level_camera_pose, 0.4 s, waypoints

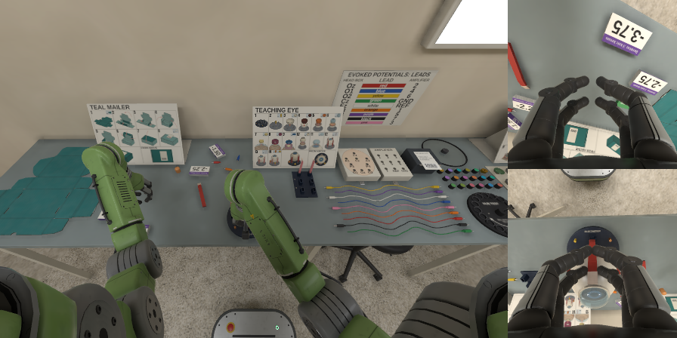R -20 623 302, 0 99 17, -100 0 -1, 0, tips 19 -7 146, 18 7 146, -18 14 146, -18 -14 146. L -429 659 411, -4 99 12, -94 0 -35, 9, tips 18 12 147, 18 -13 147, -18 -13 147, -18 12 147. Base. Head 0 50. Camera 785, 0 77 64, 100 0 0
R495656325500599517400500499000t500500500i500500500m500500500r500500500 L393665353496599512406500465009t500500500i500500500m500500500r500500500 B500500500 E500500

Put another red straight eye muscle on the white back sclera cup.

R495657326500599517400500499000t500502499i500497499m500495498r500505498 Lm500499500 E499500
